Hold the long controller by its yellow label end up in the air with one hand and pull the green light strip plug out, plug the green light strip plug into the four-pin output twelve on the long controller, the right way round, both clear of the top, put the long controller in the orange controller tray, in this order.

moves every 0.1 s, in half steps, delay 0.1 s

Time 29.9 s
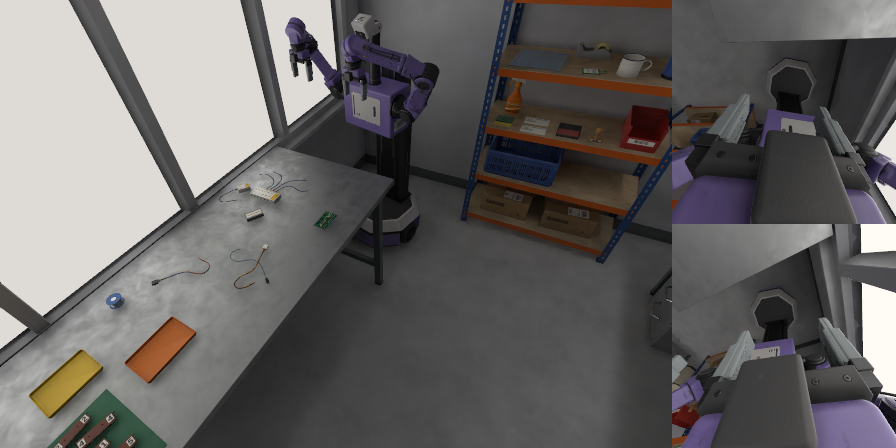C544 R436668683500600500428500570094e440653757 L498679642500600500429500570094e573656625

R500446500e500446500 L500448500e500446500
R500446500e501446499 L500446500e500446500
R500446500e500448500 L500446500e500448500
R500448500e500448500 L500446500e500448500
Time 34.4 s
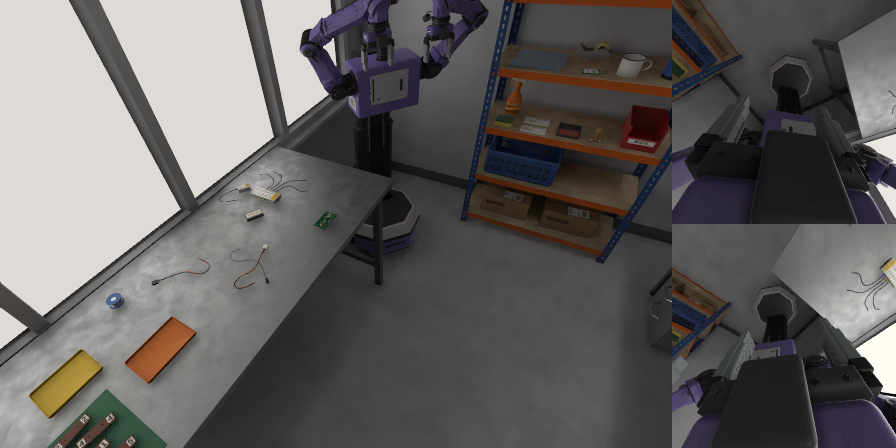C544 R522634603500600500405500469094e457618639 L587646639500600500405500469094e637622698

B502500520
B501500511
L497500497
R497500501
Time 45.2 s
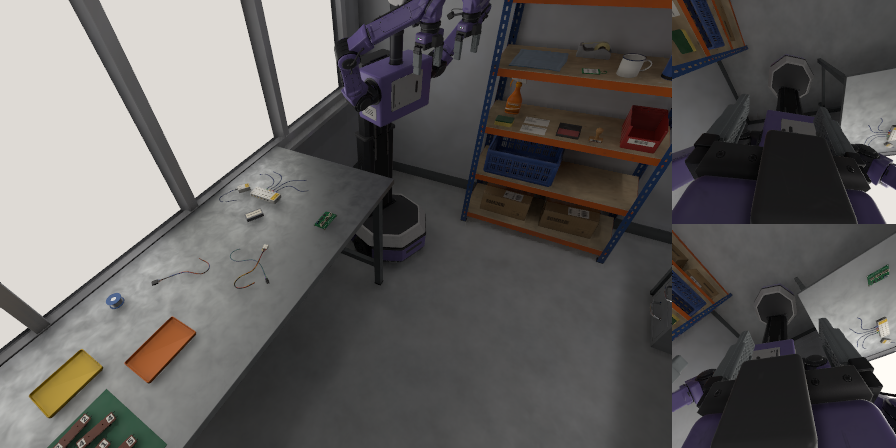C544 R569634586500600500421500439094e496618598 L618645641500600500421500439094e646622714

B535502562
B528502549
B520501534
R492498503 B511501518
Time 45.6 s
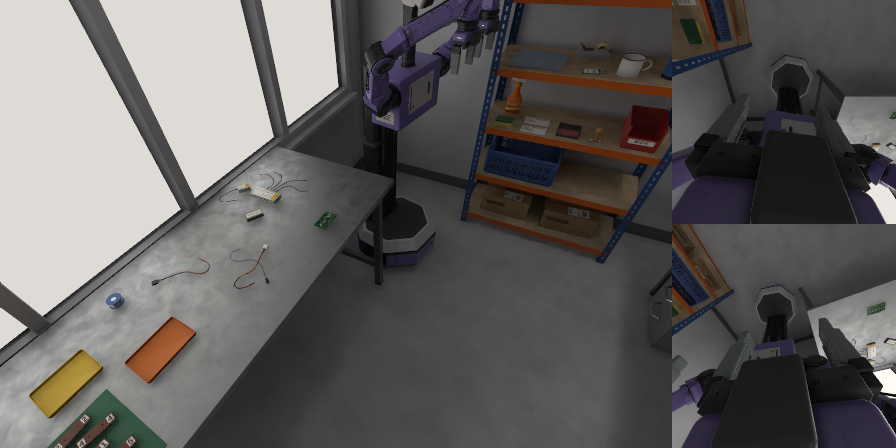C544 R598634581500600500433500426094e522618581 L636646644500600500433500426094e649622721

B506500504
R490498501 L492498500 B509500495
B519500488
B530500482
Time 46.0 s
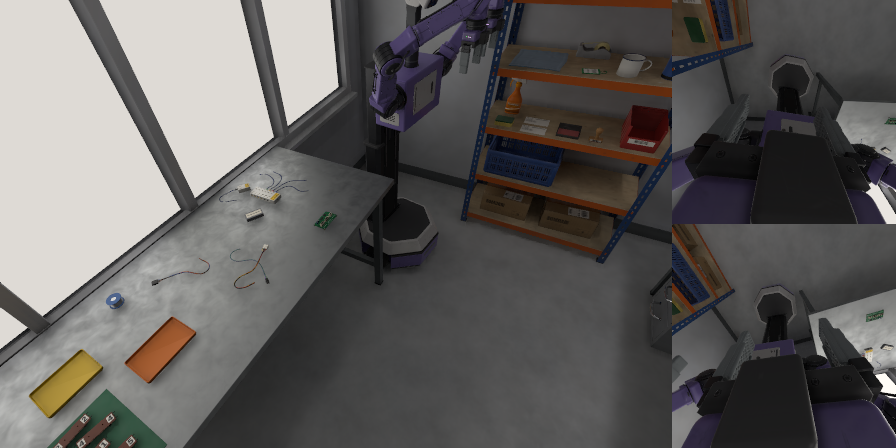C544 R602634581500600500435500424094e528618578 L639645645500600500435500424094e651622721

B540500477
R510506490 B548499472
B556499467
L497498497 B562498463
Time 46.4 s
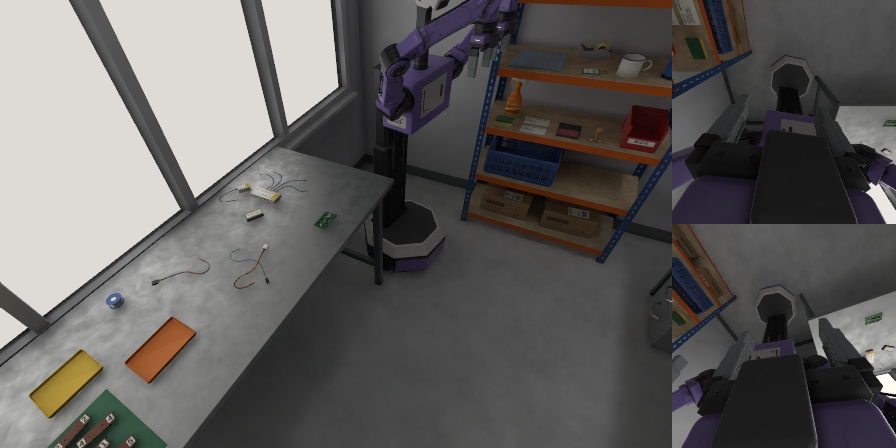C544 R608634568500600500431500428094e533618569 L649645630500600500431500428094e665622706

B567498461
R501500496 B571497459
B574497459
B575497458
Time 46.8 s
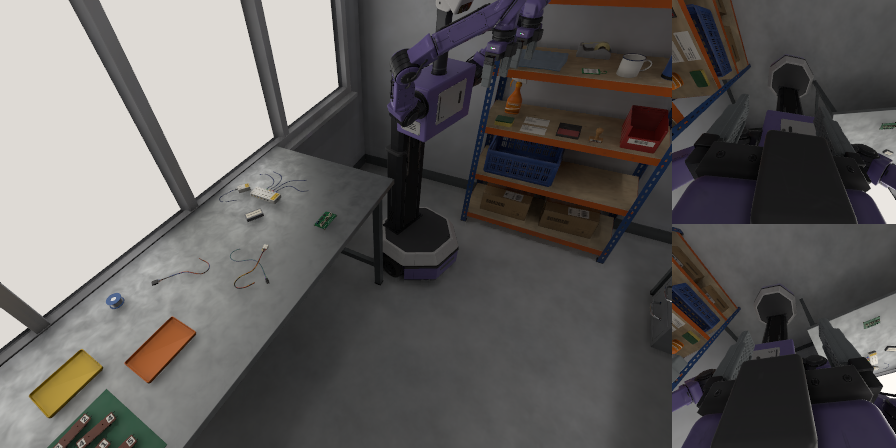C544 R615634545500600500424500435094e541618554 L662645602500600500423500436094e687622676

B574497459
B572497460
B568497462
B563498465
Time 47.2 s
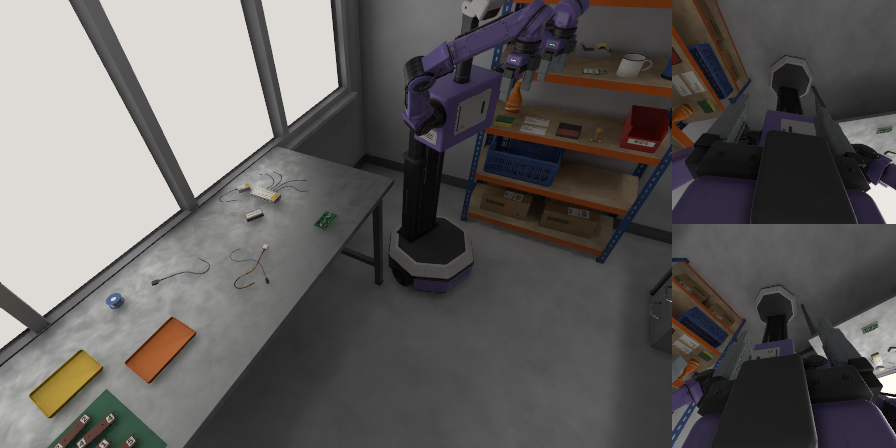C544 R621634517500600500417500445094e549618536 L675645569500600500416500445094e707622639

B557498469
B550499473
B541499477
B532499483
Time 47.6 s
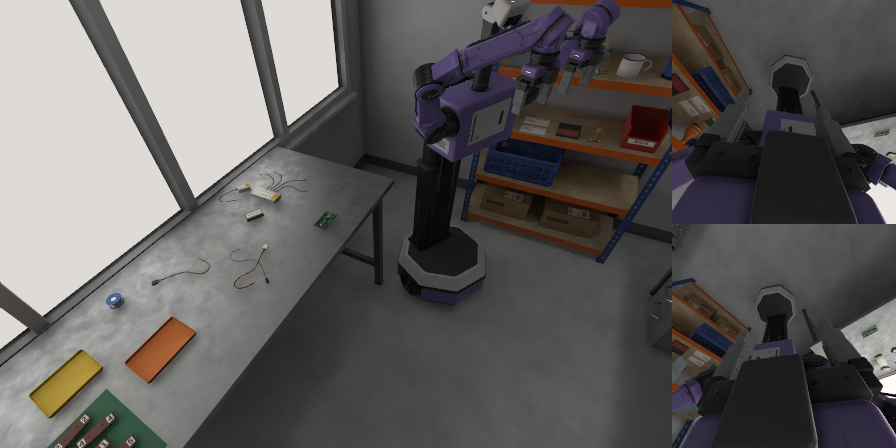C544 R624634495500600500412500453094e553618521 L682645542500600500412500453094e721622609

R497498507 B522499488
L497498507 B511500495
B504500498
B503500497
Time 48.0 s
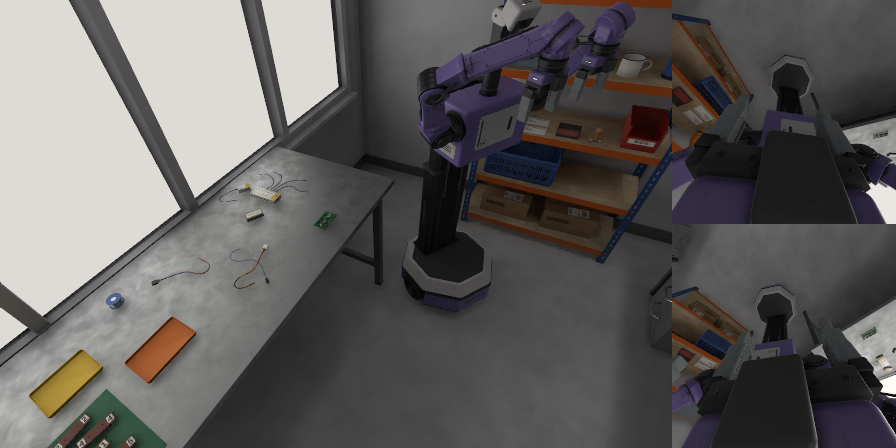C544 R624635486500600500410500456094e555618514 L684646530500600501410500456094e725622596

B507500493
B511499488
B516499484
B520499481
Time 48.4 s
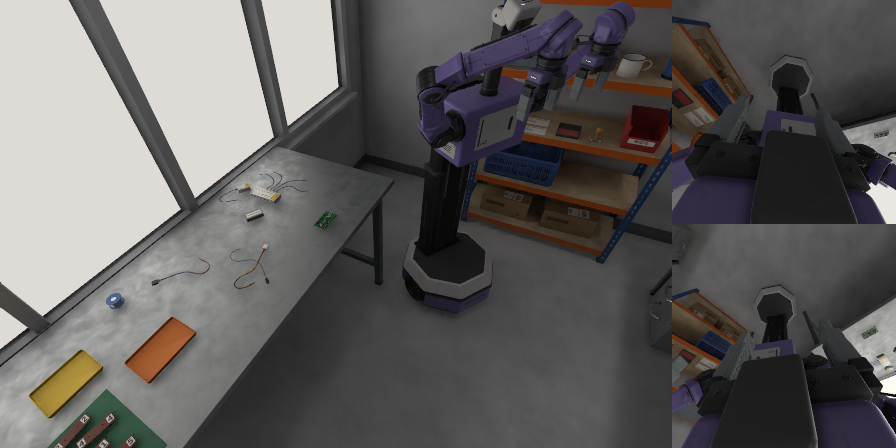C544 R623634486500600499409500458094e554618513 L683645529500600500409500458094e726622592

B524499478
L500500500 B527499474
B530499471
B534499468
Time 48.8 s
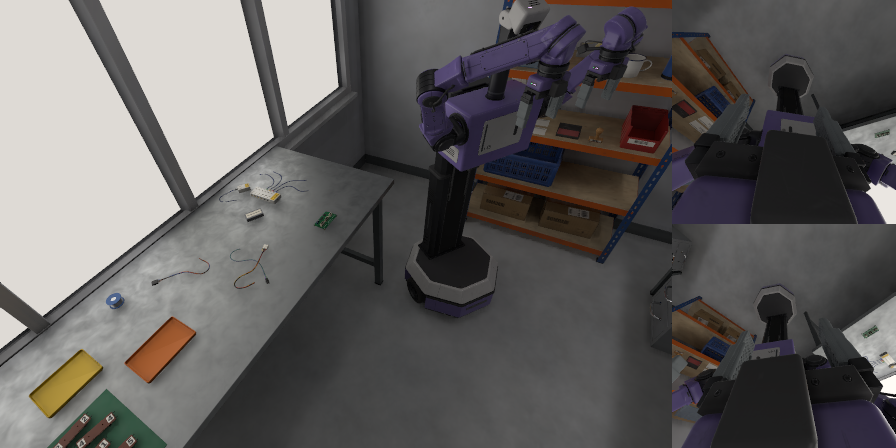C544 R620634476500600500407500464094e553618509 L683645515500600500407500464094e730622577

B538498463
B542498459
B545498456
B548498455
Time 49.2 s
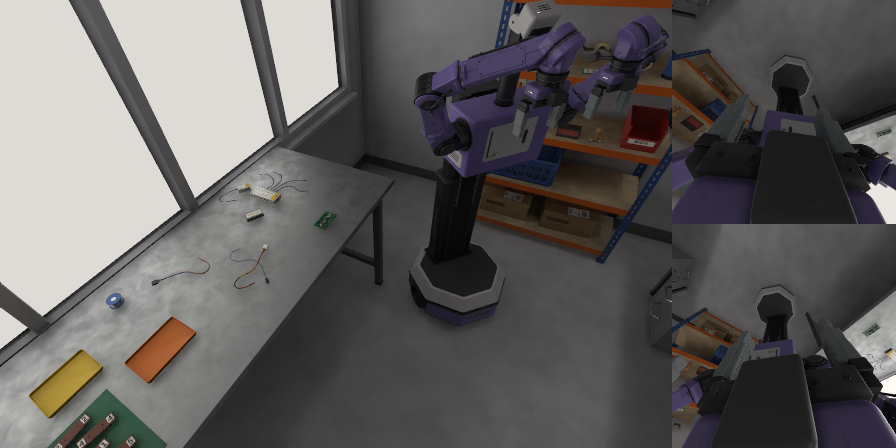C544 R614634463500600500404500474094e550618503 L680645495500600500403500474094e733622551

R498500500 B551497450
B554497446
L496500498 B557497444
B560497442
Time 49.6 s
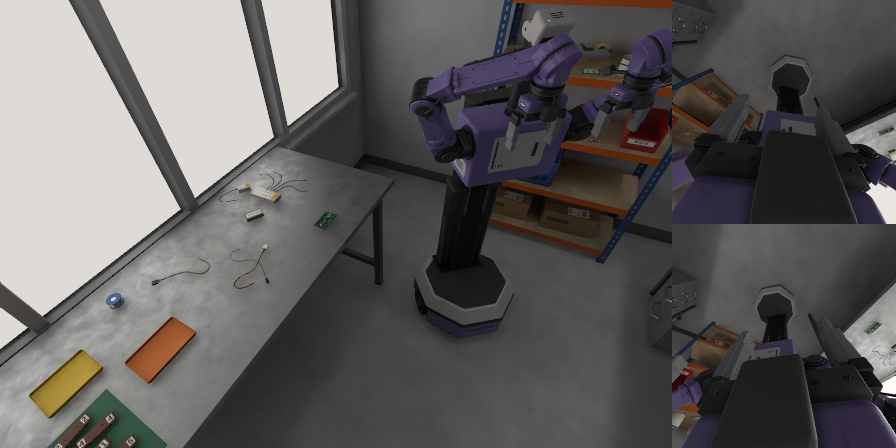C544 R603634446500600500401500488094e546618494 L674645469500600500401500488094e734622517

B563496438
B566496435
B568496434
B569495432
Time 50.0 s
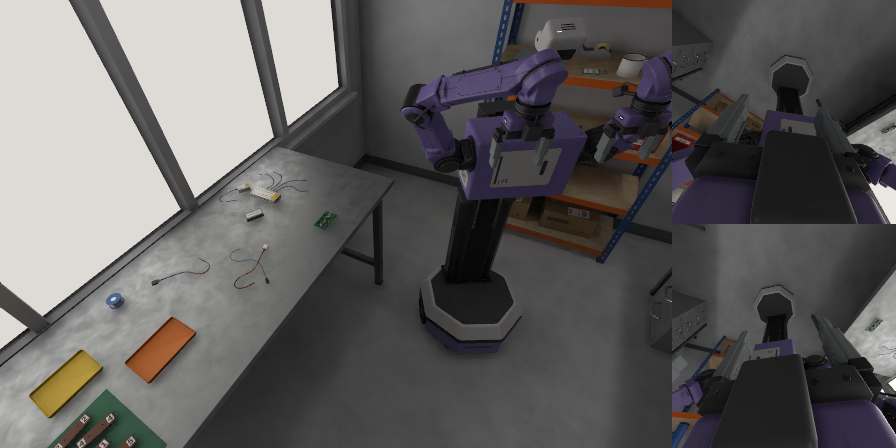C544 R587634428500600500400500505094e539618485 L660645437500600500400500505094e728622474

B571495429
B573495428
R496500501 B575495428
B577494424
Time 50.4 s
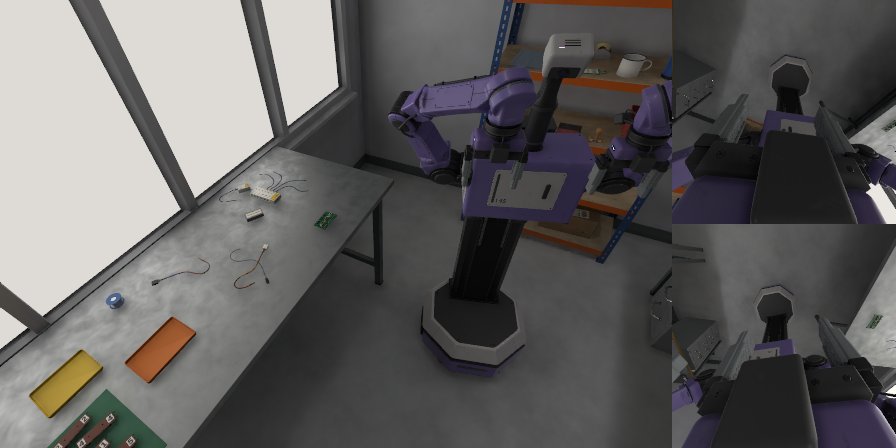C544 R565634410500600500403500524094e529618476 L638645405500600500403500525094e712622428

B578494423
B579494423
B580494423
B581493421
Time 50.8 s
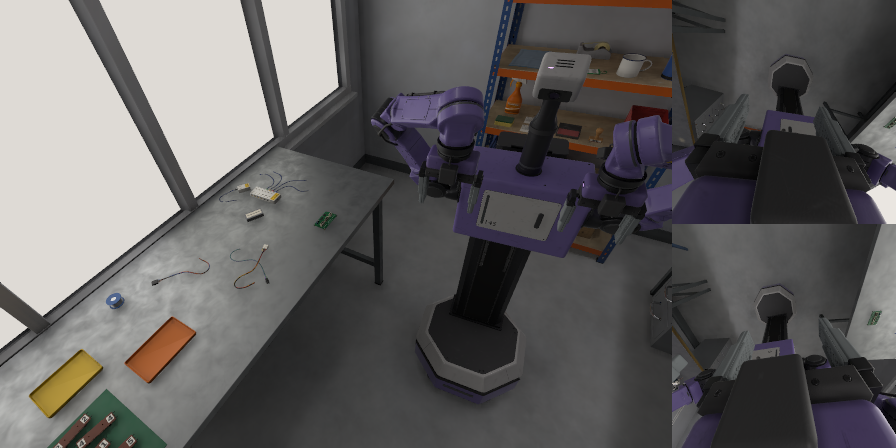C544 R537634396500600500411500545094e517618468 L608645375500600500411500545094e685622382

B581493420
B581493421
B581494423
B582494422
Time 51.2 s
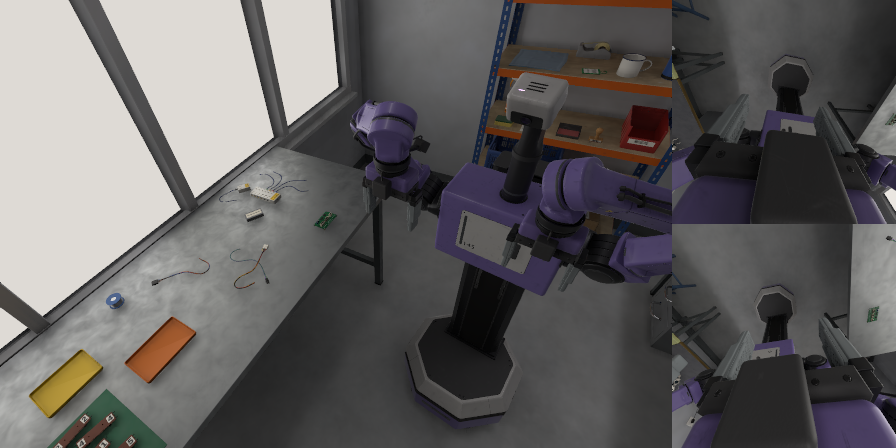C544 R505634389500600500424500564094e502618464 L569645352500600500424500565094e646622341

B582494422
B581493421
B580494423
B579494425
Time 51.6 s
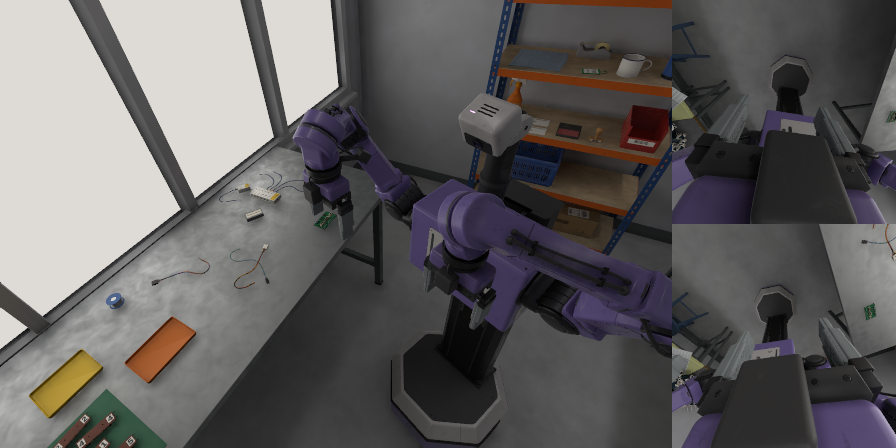C544 R473634389500600500440500580094e487618463 L526645339500600500441500581094e598622310

B578494426
B577494426
B576495429
B575495431
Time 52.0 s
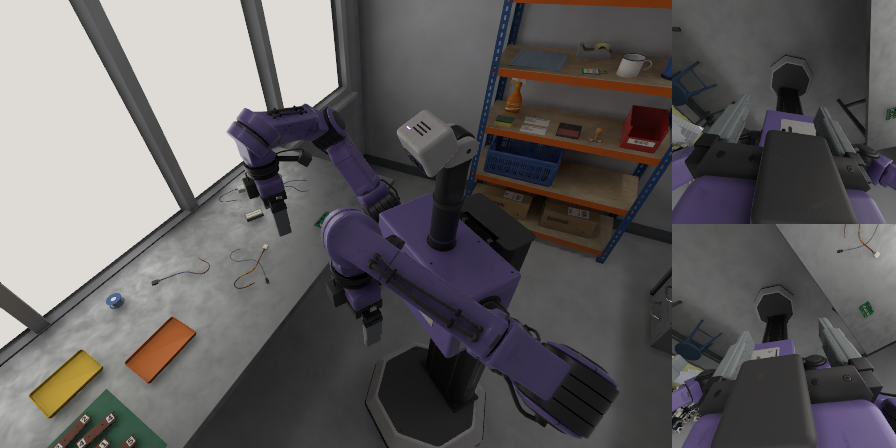C544 R442634397500600500460500592094e472618465 L483645335500600500460500592094e547622291

B573495431
B571495432
B569496435
B567496438
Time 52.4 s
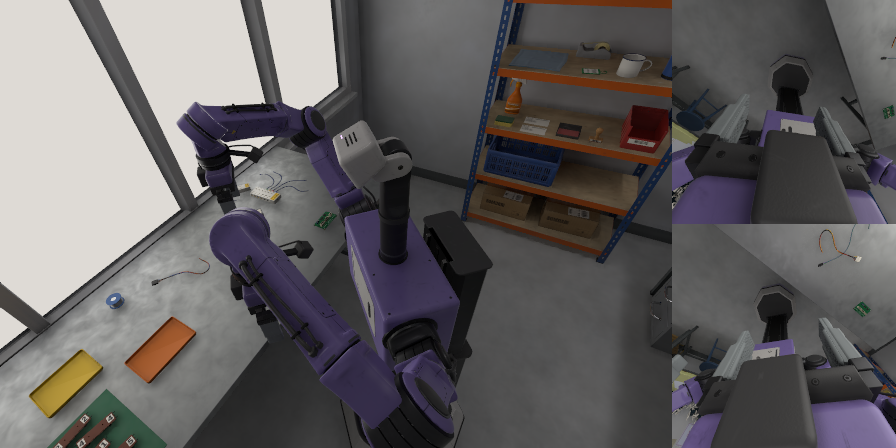C544 R415634409500600500480500598094e459618470 L443645341500600500480500598094e496622284

B564496440
B561497441
B559497445
B557497447
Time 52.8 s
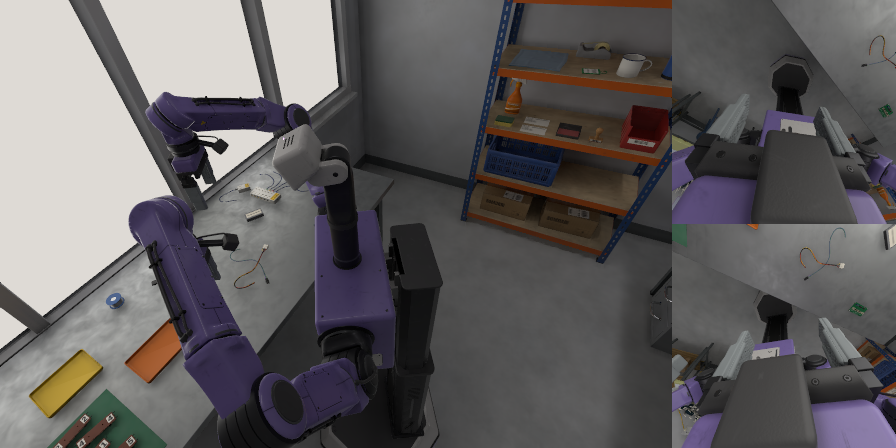C544 R394634425500600500498500600094e448618476 L409645352500600500498500600094e451622287

B554498449
B550498453
B547498456
B544498458
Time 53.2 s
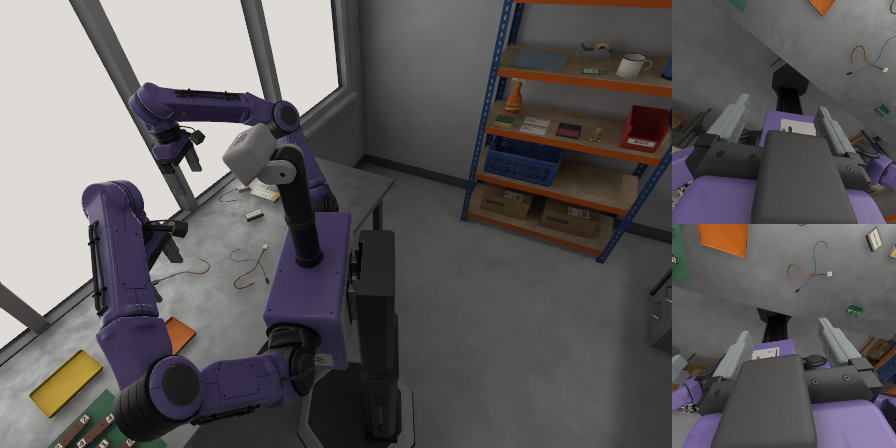C544 R379634440500600500513500599094e440618483 L383645367500600500513500599094e415622296

L504498499 B541499462
B537499465
B534499468
B530499471
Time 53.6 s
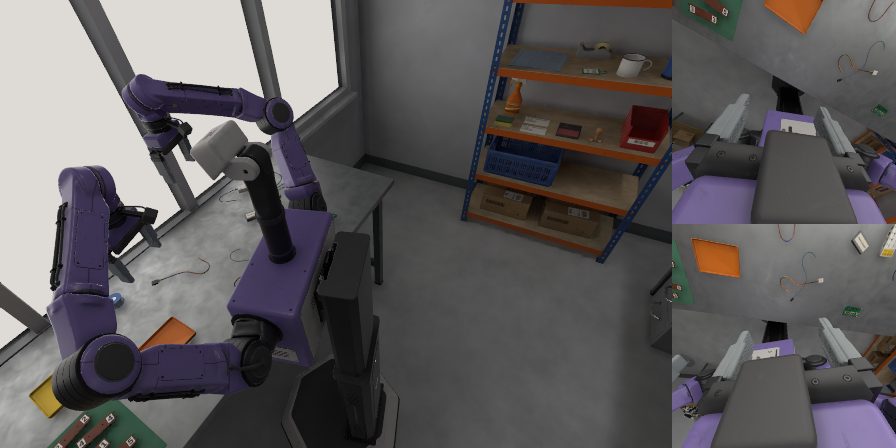C544 R369634454500600500524500597094e435618489 L365645380500600500525500597094e388622306

B526500476
B522500480
R503498497 B519500482
R500498496 L503500497 B515500484
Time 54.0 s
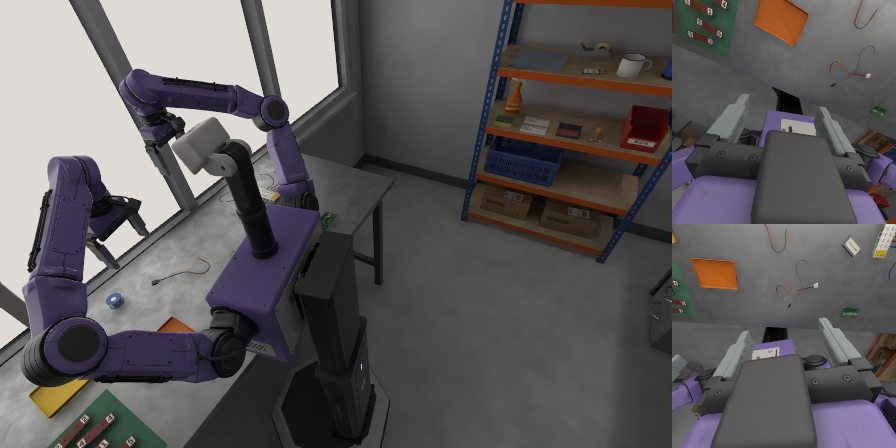C544 R364634463500600500531500595094e432618493 L353645390500600500532500595094e371622314

B511500488
B507500492
R504500498
hold
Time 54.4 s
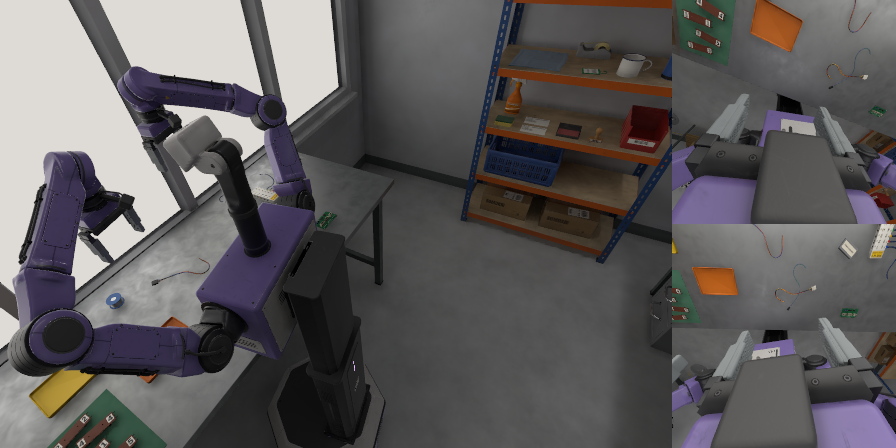C544 R361634467500600500534500594094e430618495 L349645394500600500535500594094e364622318

hold
hold
hold
hold
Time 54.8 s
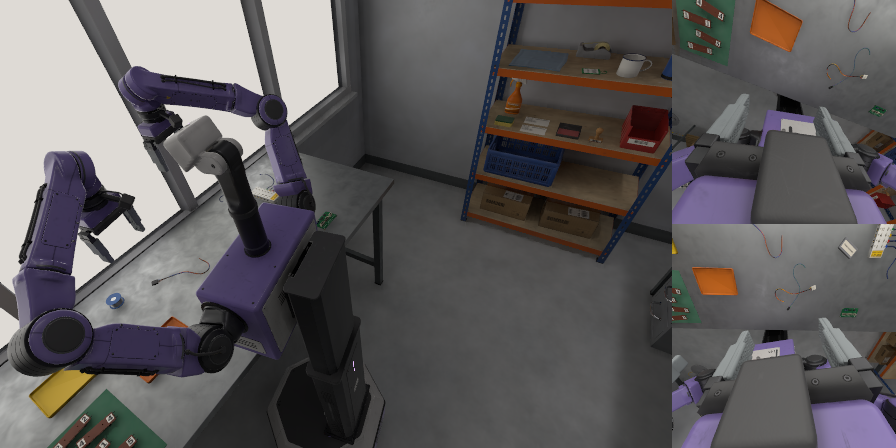C544 R362634467500600500535500594094e430618495 L349645394500600500535500594094e364622318

hold
hold
hold
hold
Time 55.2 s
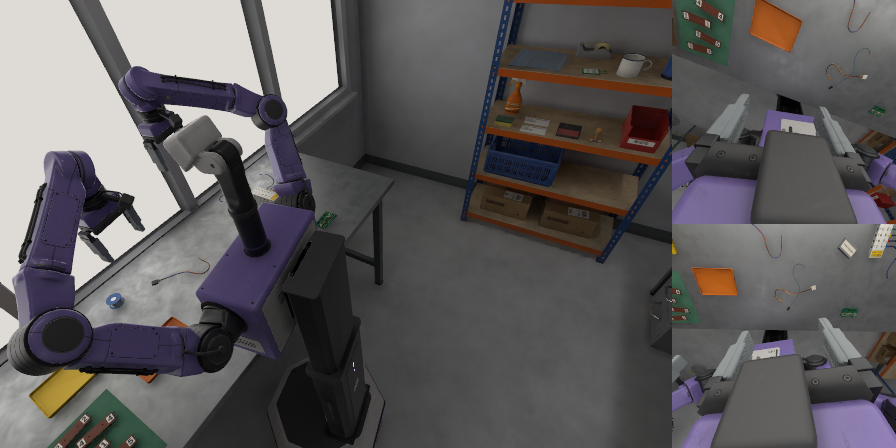C544 R361634467500600500535500594094e431618495 L349645395500600500535500594094e364622318

hold
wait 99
R498516521500500500484 L491508513512500497500
R498534545500502500500 L477516528524502496500
R498562582500504500500 L459530549542504492500
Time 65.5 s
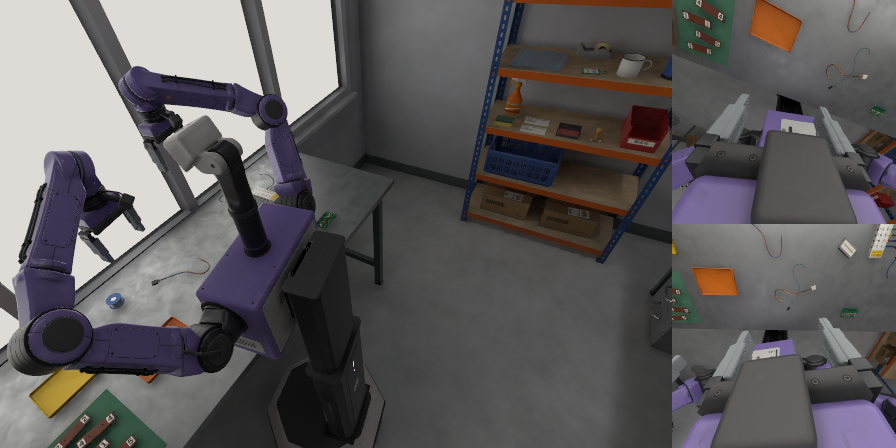C544 R361635468500600500535500594089e431618496 L349646395500600501535499594094e363622318

R494582608e514564584 L444538570555506490500
R495598625500504500500e518580593 L435542580565506488500
R497604629500506500500e518588588 L434542583569506488500
R503606628e525588579 L433540581571506487500
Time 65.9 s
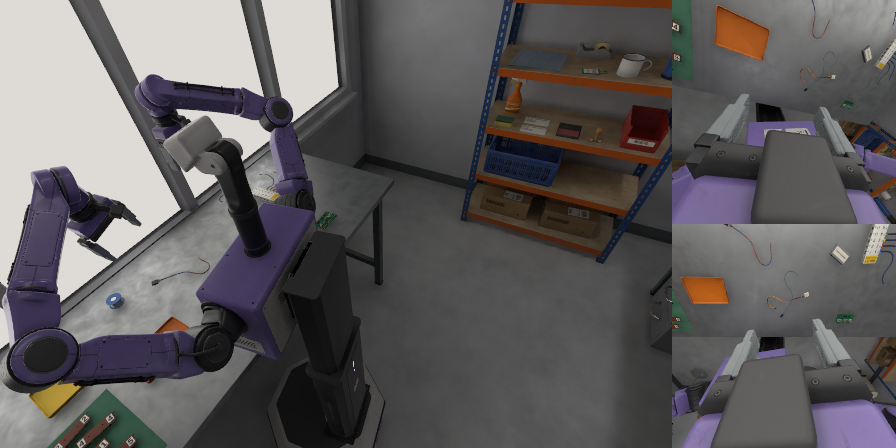C544 R361647483500600500536500593078e433628508 L341651404506596527537473589094e354632314

R508606624500506500500e528590571 L436538577573506487500
R513608621e533592562 L434536576573506487500
R515612620502506499500e536592554 L435538575571504487500
R519616619502506499500e539592546 L441546573571500487500
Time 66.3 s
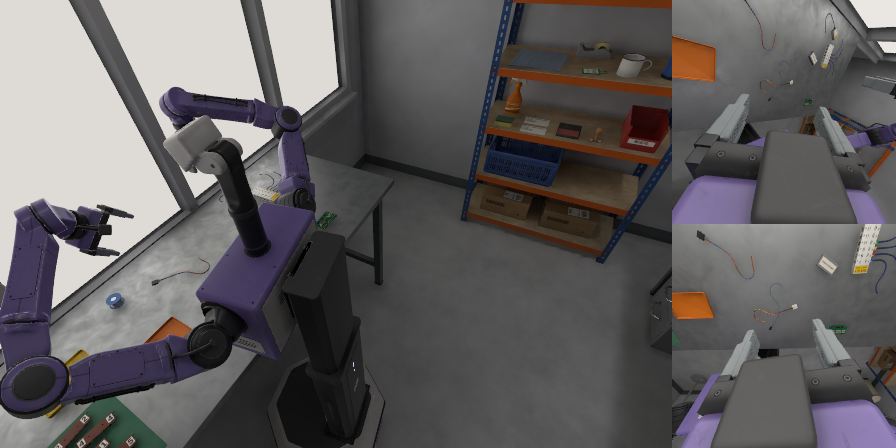C544 R362664504499600499539501592078e437643521 L330658418514577562537438569094e345646309

R522616615502506499500e542588538 L454556567569492488500
R529618612e545586530 L476578553564478486500
R535618605500504500500e548580522 L497596537559466484500
R540622603502504499500e551580516 L517612523553456482500
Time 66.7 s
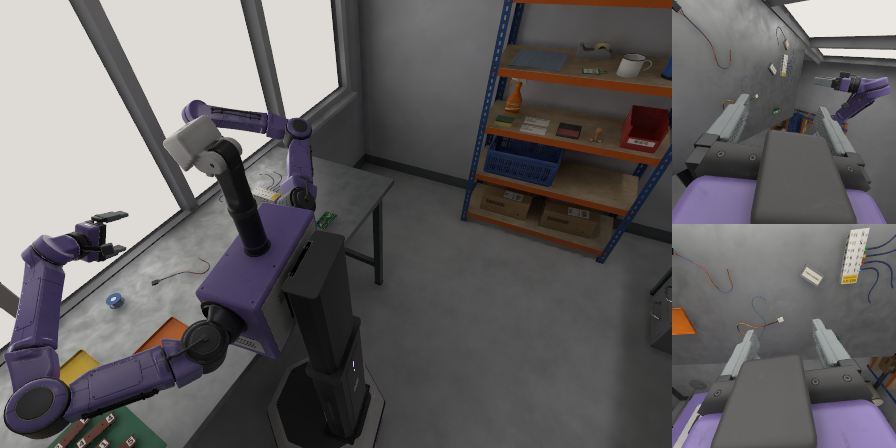C544 R365684524500600500542500591078e444658528 L322666429517547587530414541094e341662305

R542620597502506499500 L529614515549452482500
R539606586 L534600513543458483500
R534588570501504502500 L533582509536466483500e510448502
R528574557 L527568505531472486500
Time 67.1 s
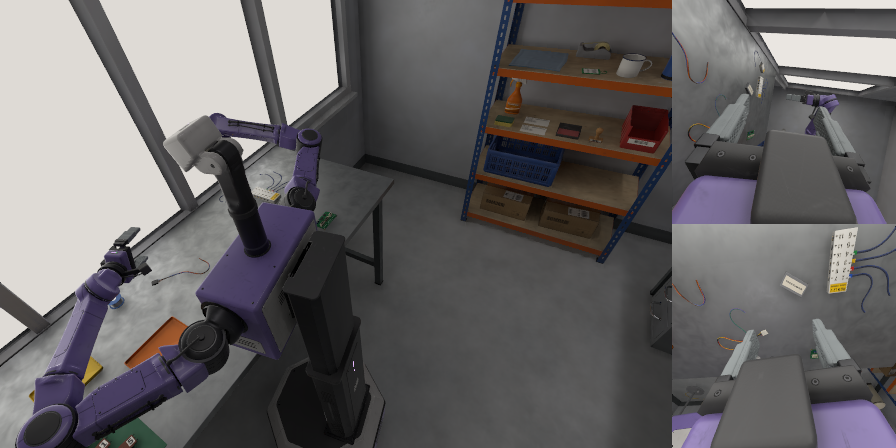C544 R372703540501600500545500590078e452670530 L325685433496520598513403521094e344671297

R530576557501504502500 L518566501525472488500
R537592567 L511566500522472490500
R546612578502504499500 L509558500518476492500
R553624583500504500500 L507538501513484494500
